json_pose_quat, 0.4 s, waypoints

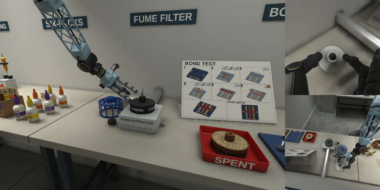R 954 305 68, 72 9 -68, 14 -99 1, 60, tips 0 -43 175, 30 122 159, 0 41 178, -30 125 157. Camera 720 -564 334, 36 88 -31, 93 -38 0
{"arm": {"position": [0.954, 0.305, 0.068], "rotation": [0.022, -0.915, -0.068, -0.397], "gripper": 0.060, "thumb": [0.000, -0.043, 0.175], "index": [0.030, 0.122, 0.159], "middle": [0.000, 0.041, 0.178], "ring": [-0.030, 0.125, 0.157]}}

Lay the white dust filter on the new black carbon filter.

{"arm": {"position": [0.961, 0.304, 0.046], "rotation": [0.018, -0.915, -0.070, -0.397], "gripper": 0.048, "thumb": [0.000, -0.035, 0.175], "index": [0.030, 0.125, 0.157], "middle": [0.000, 0.033, 0.178], "ring": [-0.030, 0.124, 0.157]}}
